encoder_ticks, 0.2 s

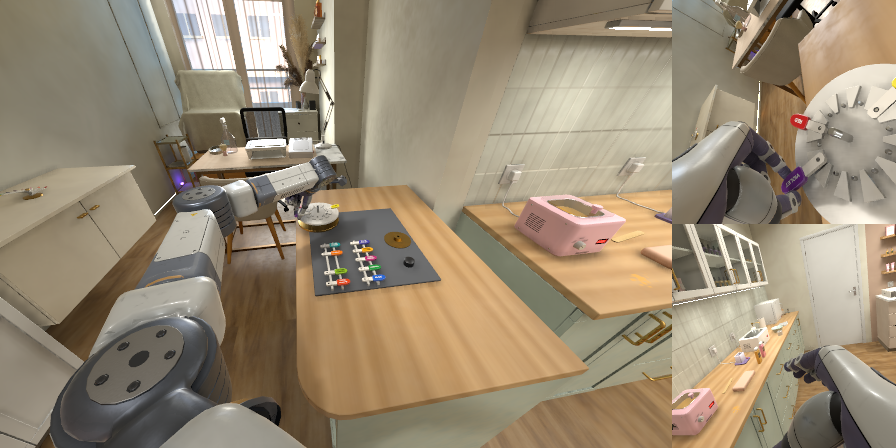R joints 38 87 25 135 -105 88 -79, 406 -349 424, 73 41 -55, 62 -73 28, 96, tips 15 -12 123, 21 106 124, 4 106 125, -13 107 122, -28 104 102. L joints 85 66 -83 72 46 -98 70, 530 637 67, -29 11 -95, -27 -96 -3, 6, tips 15 -32 125, 15 -62 126, 7 -44 68, -10 -41 60, -22 -40 55. Torso joints 622. Base. Head 43 34. Camera 114 60 493, 61 56 -56, 68 -73 0
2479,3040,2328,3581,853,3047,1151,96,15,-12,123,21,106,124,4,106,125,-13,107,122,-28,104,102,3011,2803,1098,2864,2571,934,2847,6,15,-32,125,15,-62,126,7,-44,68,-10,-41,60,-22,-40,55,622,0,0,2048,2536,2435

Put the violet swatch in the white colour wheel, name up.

2479,3039,2328,3582,853,3048,1151,96,15,-12,123,21,106,124,4,106,125,-13,107,122,-28,104,102,3003,2804,1098,2865,2572,940,2852,0,15,-37,123,16,-56,124,6,-44,68,-10,-41,60,-21,-40,55,622,0,0,2048,2535,2435
